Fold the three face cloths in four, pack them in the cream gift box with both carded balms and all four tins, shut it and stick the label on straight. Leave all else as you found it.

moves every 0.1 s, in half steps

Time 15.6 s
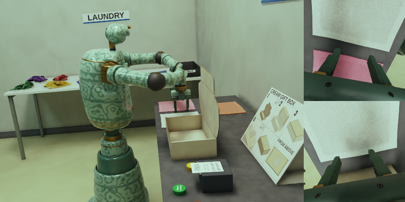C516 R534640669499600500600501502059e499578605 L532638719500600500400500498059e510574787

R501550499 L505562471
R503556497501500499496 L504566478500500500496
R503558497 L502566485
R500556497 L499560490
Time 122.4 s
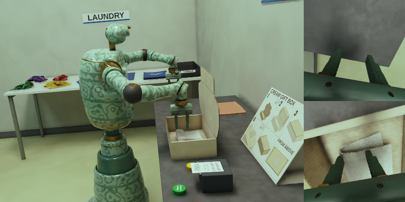C516 R530649626500600500600500502047e471584584 L531635786500600500400500498050e479572836

R501526499
R499516499
hold
hold
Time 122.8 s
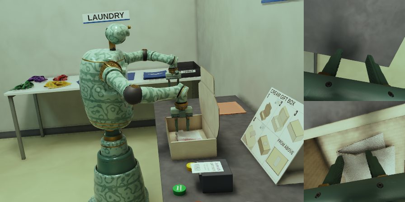C516 R530652625500600500600500502047e471586584 L531635786500600500400500498050e479572836

R500500500
hold
R500502500
hold
R499504501
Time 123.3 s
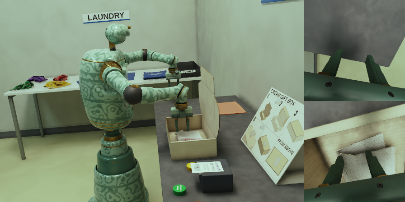C516 R531652625500600500600500502047e472586584 L531635786500600500400500498050e479572836

R499504501
R499504499
R499504499
R500506500
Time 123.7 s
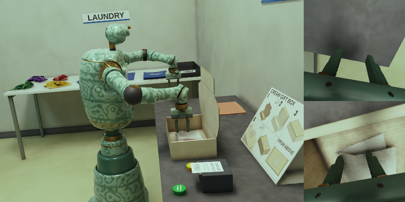C516 R530653625500600500600500502047e471586584 L531635786500600500400500498050e479572836

hold
R500504500
R497504500
R497504500
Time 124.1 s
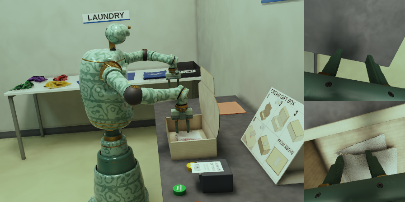C516 R530655625500600500600500502047e472587584 L531635786500600500400500498050e479572836

R500504500
R500504500
R500504500
hold
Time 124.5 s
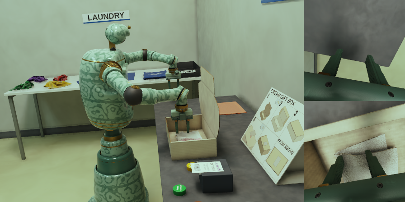C516 R531655625500600500600500502046e472587584 L531635786500600500400500498050e479572836

R499502501
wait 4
R499502499
R499504499
hold
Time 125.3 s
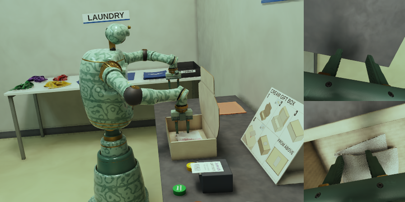C516 R531656625500600500600500502046e472587584 L531635786500600500400500498050e479572836

R499502501500500500492
hold
R500504500
hold
